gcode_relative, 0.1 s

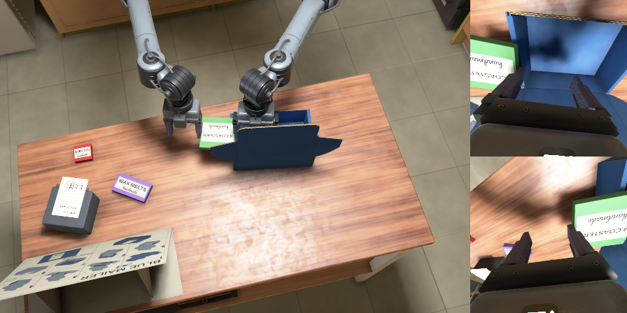R 457 -33 118, 17 1 -99, -15 99 -1, 72. L 425 166 117, 17 3 -98, -16 99 0, 93. Base. Camera 999 264 1343, -37 -10 -92, -22 98 -2

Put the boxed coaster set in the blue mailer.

T1 G91 G1 X-4.0 Y22.3 Z-0.2 A-0.2 B0.0 C1.0 S72.0
T2 G91 G1 X-7.0 Y21.9 Z0.5 A0.1 B0.1 C0.9 S93.7
